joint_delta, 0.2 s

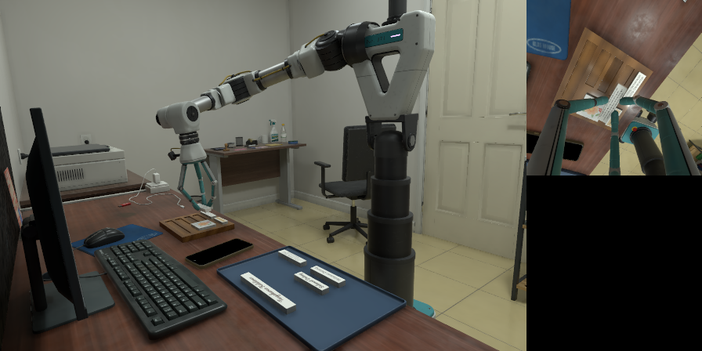R joints 54 66 -69 84 -99 81 23, 467 -397 70, -11 5 -99, -99 11 12, 23, tips 0 -19 199, 14 10 199, -15 10 199. Torso joints 411. Base. Camera 1016 524 355, -65 -74 -18, -74 67 -5

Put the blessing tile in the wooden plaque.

R495519481467518475451485t500506498i496496499m503497499 B500500500
